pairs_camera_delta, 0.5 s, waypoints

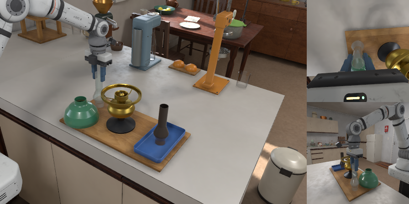R -239 -109 1219, -8 85 53, 86 32 -39, 33. Base. Camera 734, 8 -84 -53

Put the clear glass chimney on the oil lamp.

position x=+1 y=-8 z=-5 rotation rx=+0.0 ry=+0.0 rz=+0.0 grip=-8
